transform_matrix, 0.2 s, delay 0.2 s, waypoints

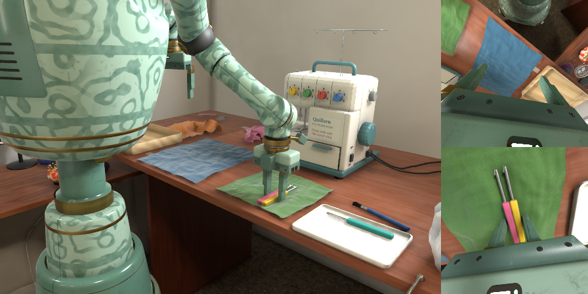R 264 -379 16, 0 -1 -100, -38 -92 1, 34. L 375 -27 236, 0 0 -100, 2 100 0, 110. Base. Camera -581 -559 416, 89 35 -31, 37 -93 0
right matrix: 0.924 -0.383 0.002 0.264 -0.383 -0.924 -0.014 -0.379 0.007 0.012 -1.000 0.016; gripper: 0.034
left matrix: -1.000 0.016 -0.001 0.375 0.016 1.000 0.000 -0.027 0.001 0.000 -1.000 0.236; gripper: 0.110
base: 0.000 0.000 0.000

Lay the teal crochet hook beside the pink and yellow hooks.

right matrix: 0.926 -0.377 0.006 0.263 -0.377 -0.926 -0.006 -0.379 0.008 0.003 -1.000 0.030
left matrix: -1.000 0.016 0.000 0.375 0.016 1.000 0.000 -0.028 0.000 0.000 -1.000 0.236
